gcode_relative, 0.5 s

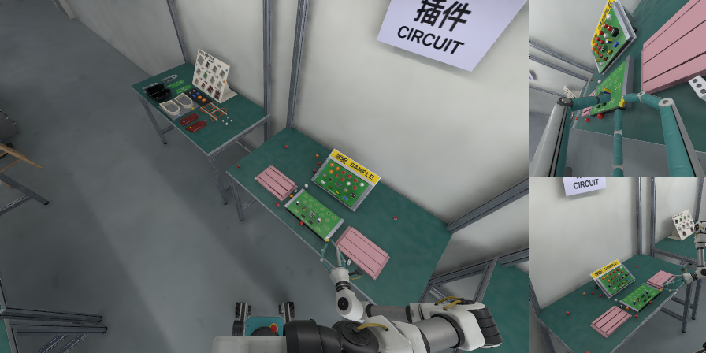R 429 -330 812, 95 0 -32, -32 3 -95, 27, tips 0 -21 199, 17 10 200, -17 10 199. Base. Camera 72 -11 1881, 59 1 -81, 0 -100 -1

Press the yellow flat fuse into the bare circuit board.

G91 G1 X3.0 Y4.8 Z-8.2 A-0.7 B-1.3 C0.0 S27.7
